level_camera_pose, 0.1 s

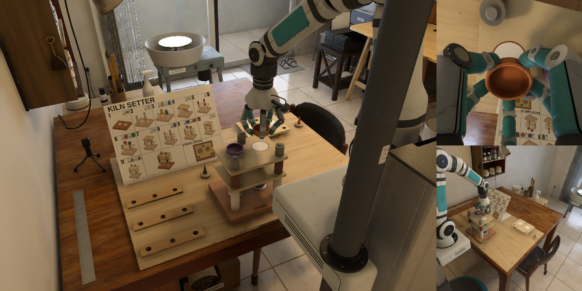R 114 588 932, 0 100 0, -94 0 33, 46, tips 0 -32 146, 31 -10 146, 18 24 146, -18 24 145, -30 -10 146. Base. Camera 860, -2 57 82, 100 4 0
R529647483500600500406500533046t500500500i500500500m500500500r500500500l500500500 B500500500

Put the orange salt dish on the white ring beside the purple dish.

R529650483500600500406500533031t500505498i492502497m495494497r505495497l509502497
